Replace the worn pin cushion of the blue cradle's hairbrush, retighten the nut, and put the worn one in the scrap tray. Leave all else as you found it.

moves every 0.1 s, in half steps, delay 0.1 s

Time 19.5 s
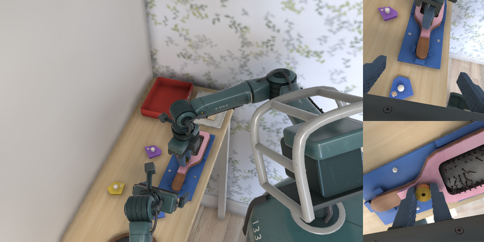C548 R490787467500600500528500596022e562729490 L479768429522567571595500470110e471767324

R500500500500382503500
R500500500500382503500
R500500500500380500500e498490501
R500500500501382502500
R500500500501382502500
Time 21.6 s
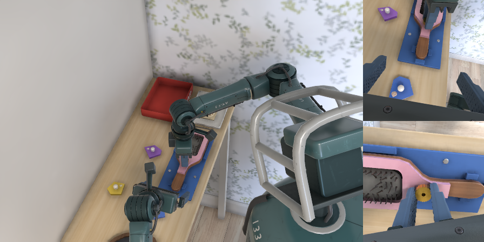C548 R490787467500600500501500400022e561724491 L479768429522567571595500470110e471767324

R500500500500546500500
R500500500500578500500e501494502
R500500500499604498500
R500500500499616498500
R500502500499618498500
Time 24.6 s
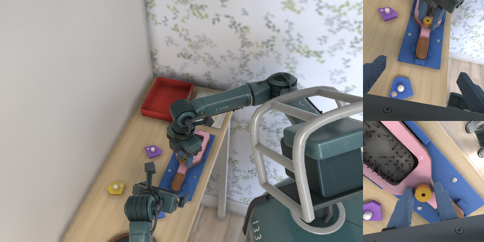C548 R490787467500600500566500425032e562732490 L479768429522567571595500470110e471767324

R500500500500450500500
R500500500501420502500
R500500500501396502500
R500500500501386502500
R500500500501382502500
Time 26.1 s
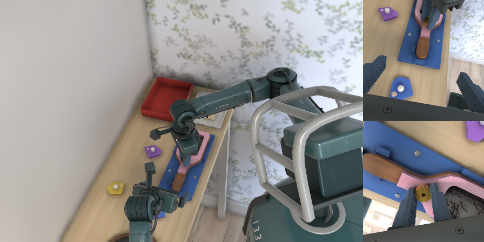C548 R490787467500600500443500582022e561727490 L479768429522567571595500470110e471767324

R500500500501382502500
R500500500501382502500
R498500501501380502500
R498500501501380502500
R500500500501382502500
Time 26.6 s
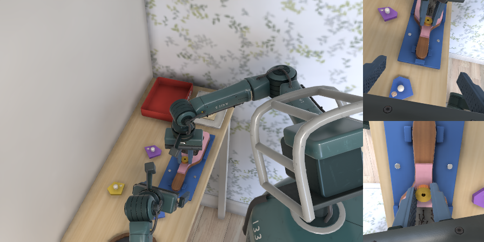C548 R490786467500600500401500483022e561726491 L479768429522567571595500470110e471767324

R499500498500384500500
R499500498498382501500e498490501
R500500500500384503500
R500500500500384503500
R500500500498390501500
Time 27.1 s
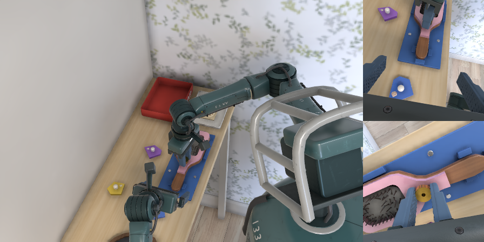C548 R490786467500600500472500404022e561724491 L479768429522567571595500470110e471767324

R497500500498432501500
R499500498500478500500
R500500500500496500500
hold
hold
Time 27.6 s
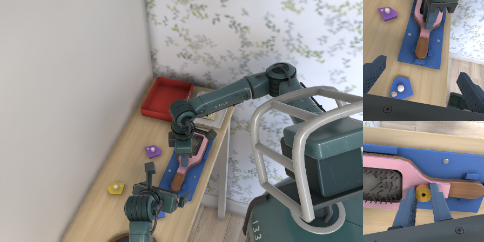C548 R490786467500600500502500400022e561724491 L479768429522567571595500470110e471767324

R500500500500522500510
R500500500500550500500
R500500500498580501500
R500500500498604501500
R500500500499616498500e500500500
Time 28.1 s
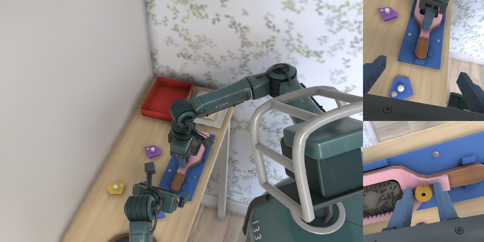C548 R490786467499600500448500415032e562725491 L479768429522567571595500470110e471767324

R500500500499618498500
R500500500499618498500
R502502499499616498500
R500500500499618498500
R500500500500616500500
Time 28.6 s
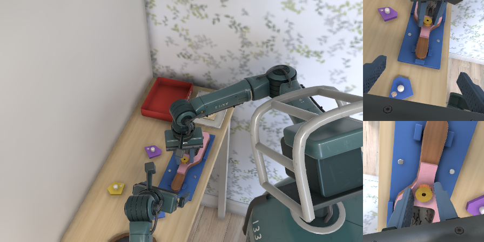C548 R490786467500600500401500510032e561726491 L479768429522567571595500470110e471767324

R500500500500616500500e500500500
R500500500499618498500
R498498501499618498500
R500500500500620500500
R500500500500618500500
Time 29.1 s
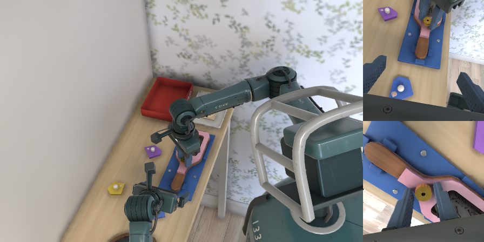C548 R490786467500600500466500594032e561727490 L479768429522567571595500470110e471767324

R500500500499618498500
R500502500499618498500
R500500500500618500500e503502500
R502500499500618500500
R500500500499618498500
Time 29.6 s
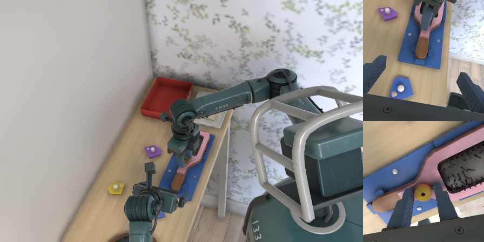C548 R490786467500600500570500572032e562729490 L479768429522567571595500470110e471767324

R500500500499618498500
R500500500499616498500
R500500500499616498500
R500500500500618500500e500500500
R500500500500618500500
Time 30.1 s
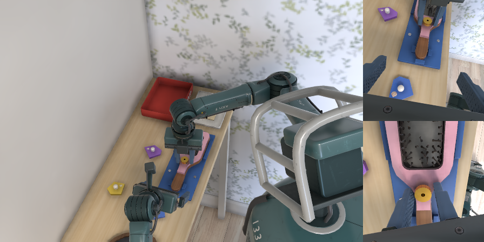C548 R490786467500600500595500469032e562731490 L479768429522567571595500470110e471767324

R500500500499610498500
R500500500499568498500
R500500500500524500500
hold
hold
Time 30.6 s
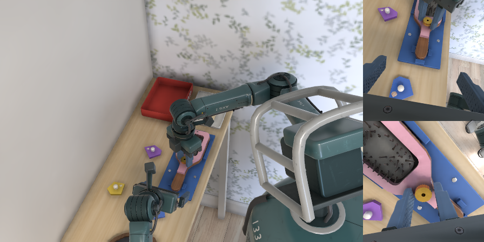C548 R490786467500600500566500425032e562732490 L479768429522567571595500470110e471767324

R500500500500478500468
R500500500500450500500
R500500500500420500500
R500500500501396502500
R500500500501386502500
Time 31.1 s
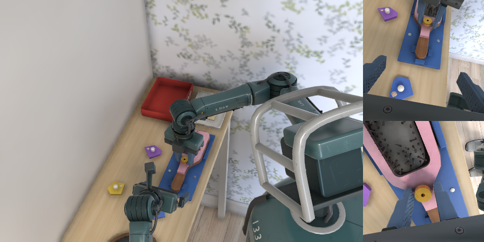C548 R490786467500600500596500473032e562731490 L479768429522567571595500470110e471767324

R500500500501384502500
R500500500500384500500
R500500500500382500500e497486503
R500500500501382502500
R500500500501382502500
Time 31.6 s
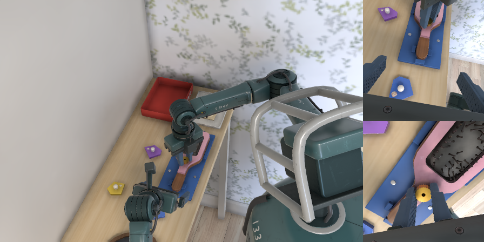C548 R490786467500600500567500575022e562729490 L479768429522567571595500470110e471767324

R500500500501382502500
R500500500501384502500
R500500500501384502500
R500500500501382502500
R498500501501382502500
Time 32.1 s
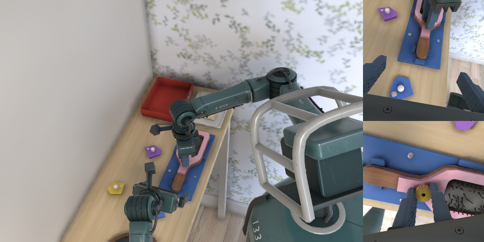C548 R490786467500600500463500593022e561728490 L479768429522567571595500470110e471767324

R498500501500380500500e498490501
R500500500500384500500
R500500500500382503500
R500500500500382503500
R500500500500382503500
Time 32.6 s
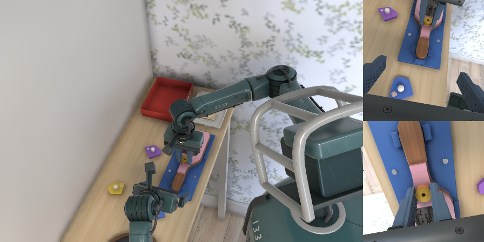C548 R490786467500600500400500506022e561726491 L479768429522567571595500470110e471767324

R498500501501382502500
R498500501501380502500e498490501
R500500500501382502500
R499500498500382503500
R499500498498382501500
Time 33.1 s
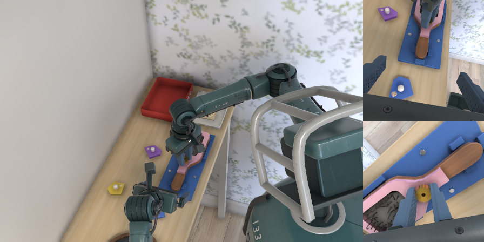C548 R490786467500600501451501413022e561724491 L479768429522567571595500470110e471767324

R499500498498390501500
R500500500498432501500
R500500500
R500500500500496500500
hold
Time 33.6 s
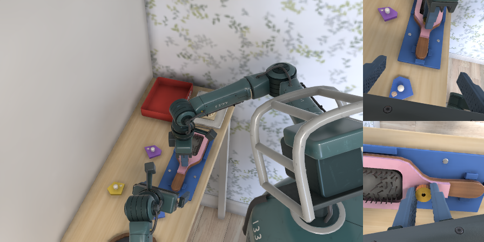C548 R490786467500600500502500400022e561724491 L479768429522567571595500470110e471767324

R500500500498504501510
R500500500498522501500
R500500500500546500500
R500500500500578500500
R500500500499604498500e500500500
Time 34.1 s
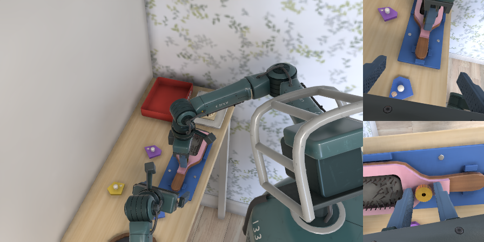C548 R490786467499600500467500406032e561725491 L479768429522567571595500470110e471767324

R500500500499616498500
R500500500499618498500
R500500500499618498500
R500500500499620498500
R500500500499618498500
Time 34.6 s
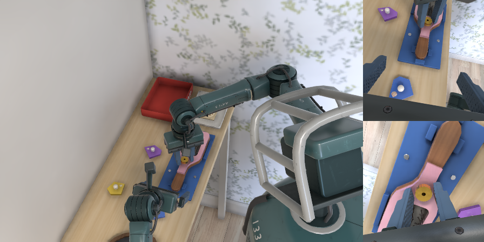C548 R490786467500600500401500488032e561726491 L479768429522567571595500470110e471767324

R500500500500616500500e500500500
R500500500500618500500
R500500500499616498500
R501500502499618498500
R500500500500618500500
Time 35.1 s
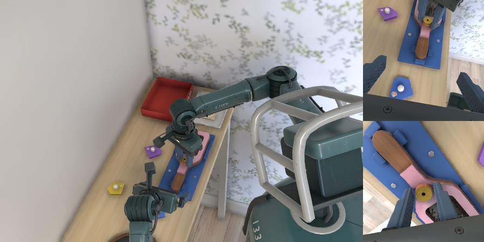C548 R490786467500600500446500584032e562727490 L479768429522567571595500470110e471767324

R500500500500618500500
R500502500499618498500
R500500500499618498500e500500500
R500500500499618498500
R500500500499616498500
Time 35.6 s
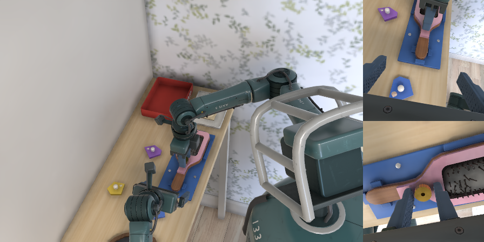C548 R490786467500600500552500586032e562728490 L479768429522567571595500470110e471767324

R500500500500618500500
R500500500500620500500
R500500500499618498500
R500500500499616498500
R500500500499618498500e500502500
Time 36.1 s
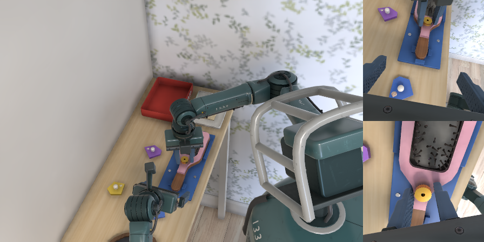C548 R490786467500600500600500490032e562731490 L479768429522567571595500470110e471767324

R500500500499618498500
R500500500499610498500
R500500500500568500500
R500500500500524500500
hold
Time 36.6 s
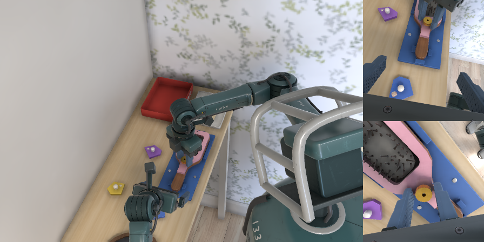C548 R490786467500600500566500425032e562732490 L479768429522567571595500470110e471767324

R500500500500500500500
hold
R500500500500496500468
R500500500500478500500
R500500500500454500500
R500500500500420500500
